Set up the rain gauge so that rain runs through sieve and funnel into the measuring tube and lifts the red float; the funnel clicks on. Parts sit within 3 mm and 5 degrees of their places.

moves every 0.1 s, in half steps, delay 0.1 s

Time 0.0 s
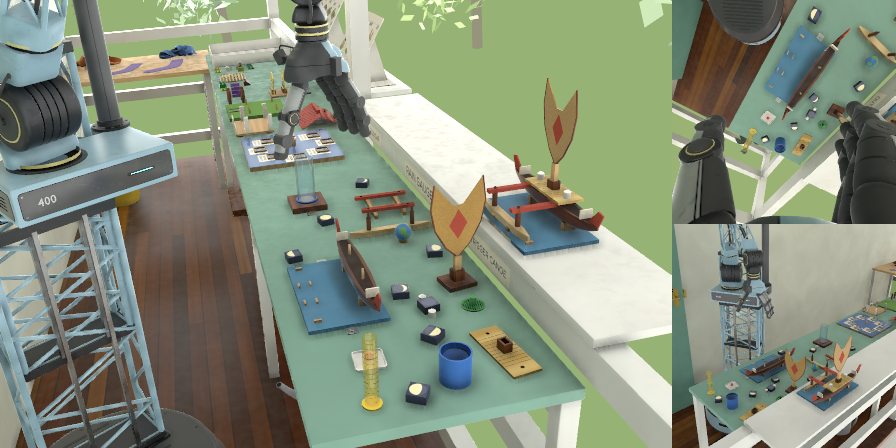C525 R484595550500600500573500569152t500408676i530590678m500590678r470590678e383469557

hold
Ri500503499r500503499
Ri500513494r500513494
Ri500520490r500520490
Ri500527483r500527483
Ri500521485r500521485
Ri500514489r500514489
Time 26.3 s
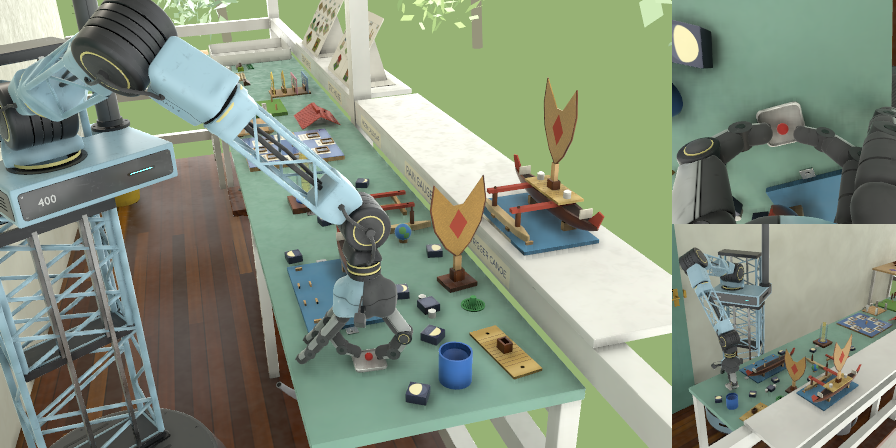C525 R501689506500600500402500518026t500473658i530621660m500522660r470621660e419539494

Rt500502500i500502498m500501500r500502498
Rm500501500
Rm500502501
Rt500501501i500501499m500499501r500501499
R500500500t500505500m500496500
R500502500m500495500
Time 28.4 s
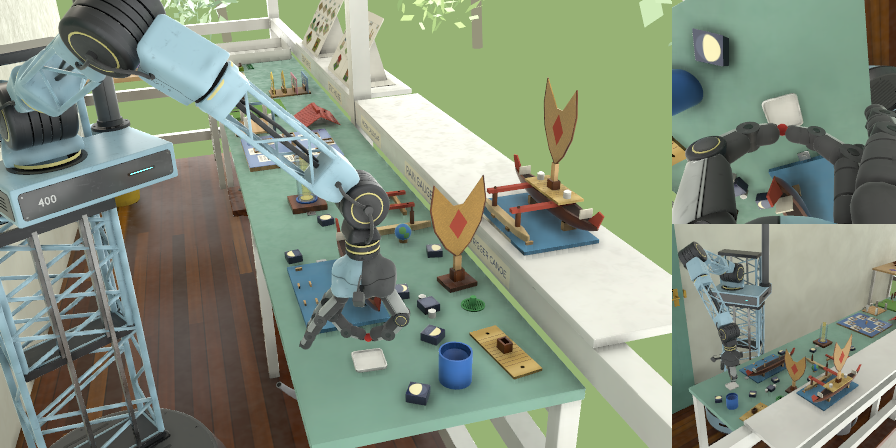C525 R501675507500600500402500518006t500482658i530607670m500512660r470607670e414529496

R488424565502502500500i500493504r500493504e481440526
R483444589e493448533
R480462601500502502500e504454543
R480478607
R480484607
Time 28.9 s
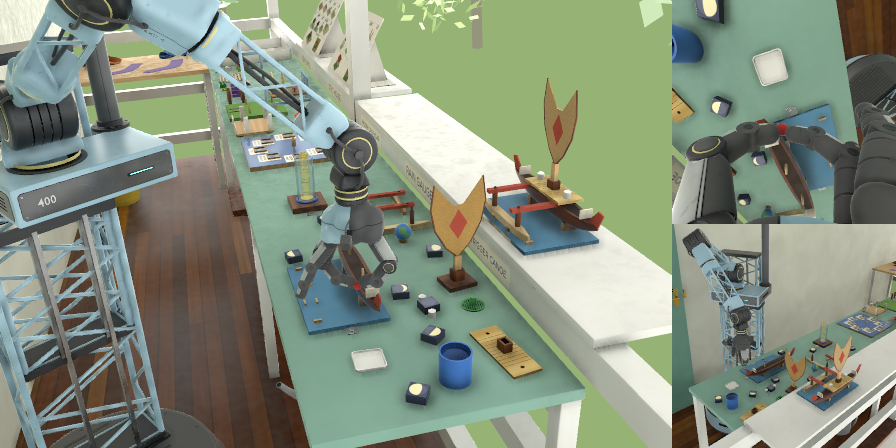C525 R496661530500600500402500520006t500482658i530600674m500512660r470600674e413515506

R478488606502502500500
R478488606
R479488609
R479488609500502502500
R479488609
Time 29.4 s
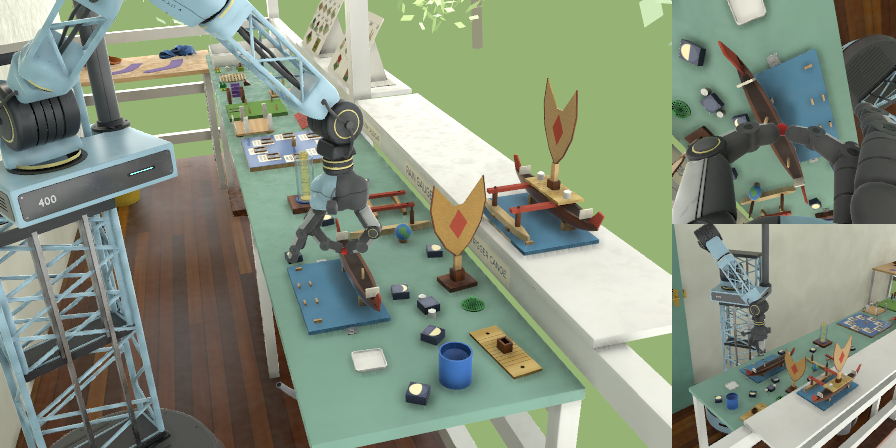C525 R491658559500600500402500522006t500482658i530600674m500512660r470600674e418507521

R479488609
R477488608502502500500
R477488608
R479486609
R479488609
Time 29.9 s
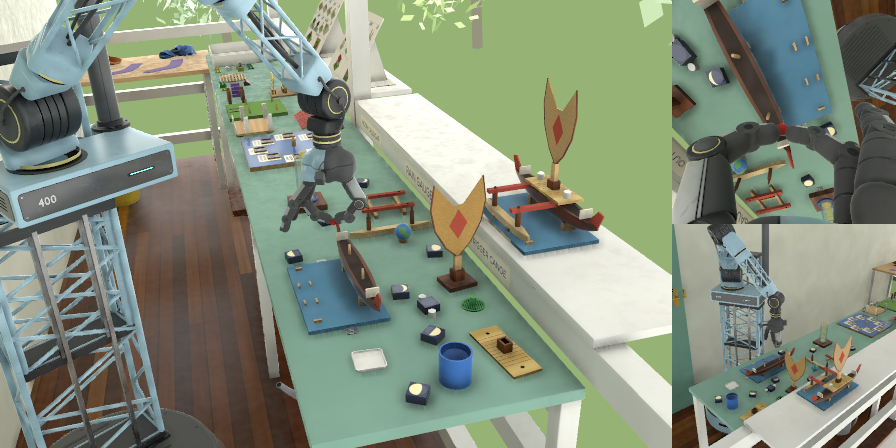C525 R485655589500600500403500523006t500482658i530600674m500512660r470600674e423502538

R480488607500502500500
R478488606
R478488606
R478488606
R479488609502502500500
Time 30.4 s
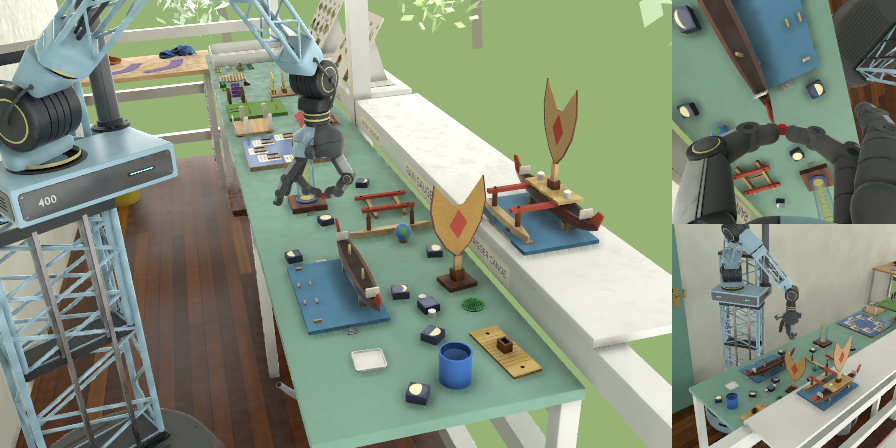C525 R479651618500600500403500524006t500482658i530600674m500512660r470600674e428499556

R479486609
R480486607500502500500
R478488606
R477488608
R479488609502502500500
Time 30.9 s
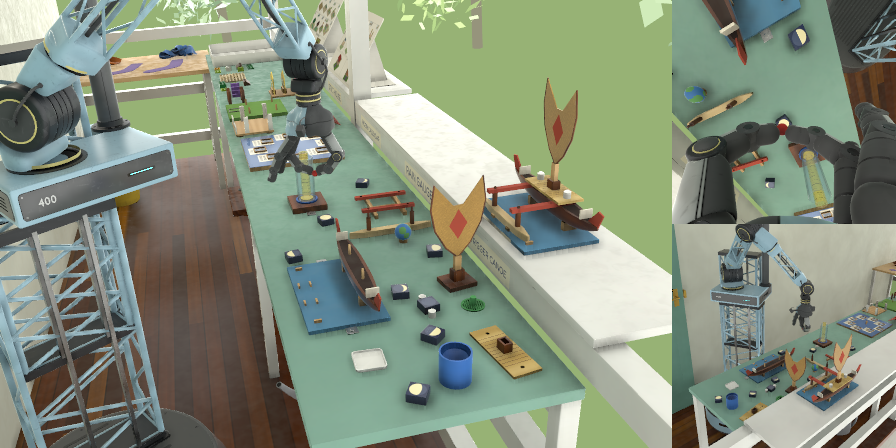C525 R473648647500600500403500525006t500482658i530600674m500512660r470600674e432500574

R477488608
R477488608
R478488606500502500500
R480488605
R480492599
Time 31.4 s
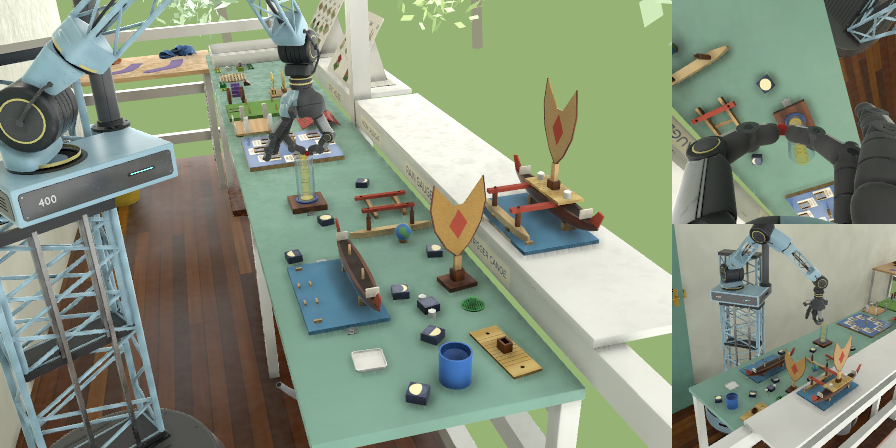C525 R468645676500600500404500527006t500482658i530600674m500512660r470600674e434503593

R481496589
R488504565
R492510543
R496510520502502500500
hold
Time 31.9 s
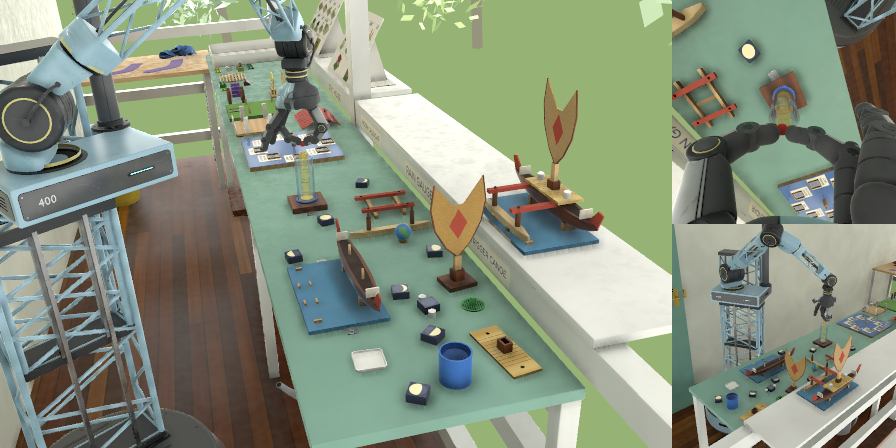C525 R465646692499600500404500528006t500482658i530600674m500512660r470600674e436508604

hold
hold
hold
R498508500
R498514500
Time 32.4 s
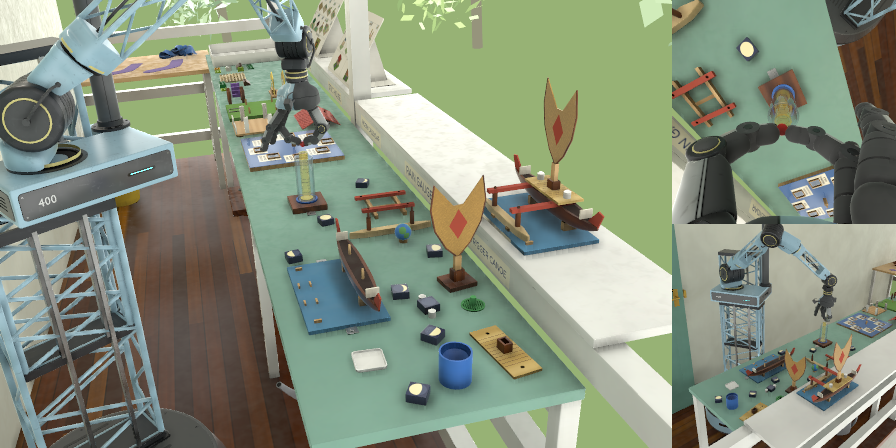C525 R465647692500600500404499528006t500482658i530600674m500512660r470600674e436508604

R498518500
R498516500
R498510500
hold
hold
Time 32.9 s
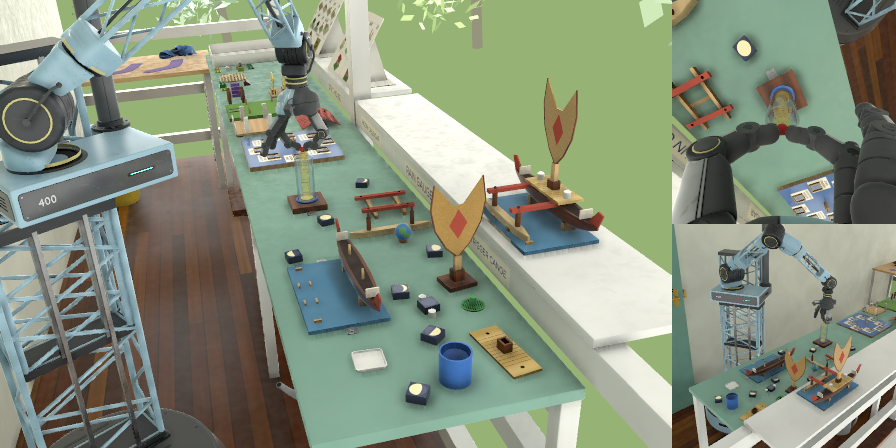C525 R464650692499600500404499528006t500482658i530600674m500512660r470600674e437510605

hold
hold
R500502498t500502499m500497498
Rt500501500m500499500
Rt500499500m500501500
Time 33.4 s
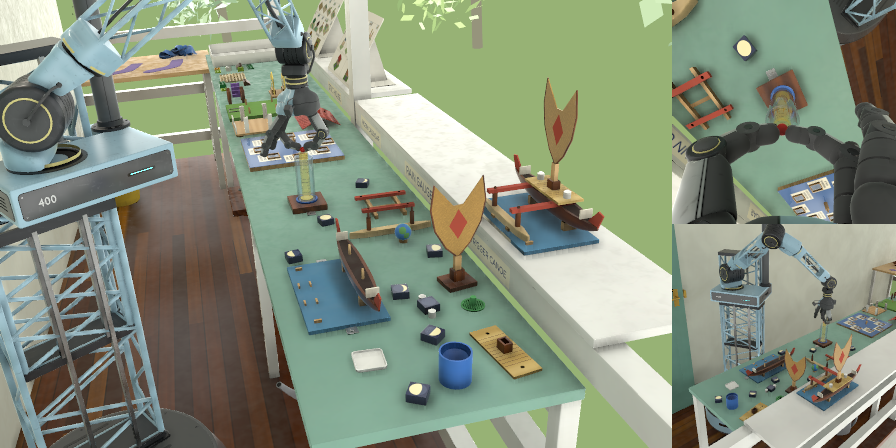C525 R464650692499600500404499528006t500482658i530600674m500512660r470600674e437510605

R498500500
Rt500498500m500501500
R500496500t500498500m500502500
R500478498t500495500i500506497m500507500r500506497
R501460492t500492500i500515491m500510500r500515491
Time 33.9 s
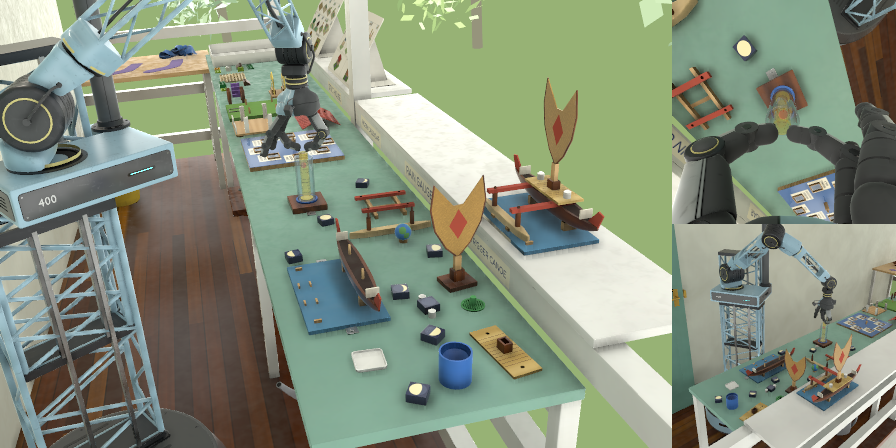C525 R464649692500600500404499528012t500479658i530602673m500515660r470602673e436509604

R508456463t500490501i500516490m500511500r500516490
R518464433t500489500i500514490m500511500r500514490
R525482408500502500500t500489501i500510492m500511500r500510492
R528500396t500488506i500507494m500512504r500507494
R529510392t500488511i500505496m500512509r500505496
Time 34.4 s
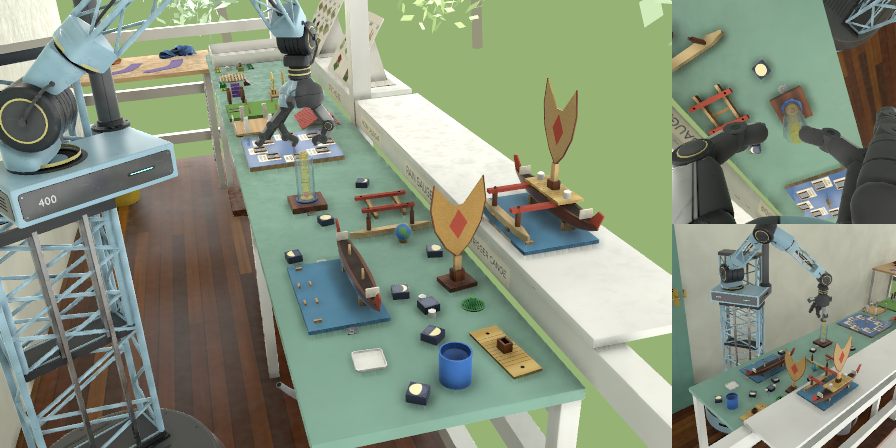C525 R469642674500600500404500529044t500465660i530622660m500532661r470622660e433501590

R530510392t500489514m500512513
R531510390498502500500t500490512m500508512e497494427
R531510390t500491507m500508508e497496427
R530510392500502500500t500496503i500501499m500505504r500501499e493496431
R530510394
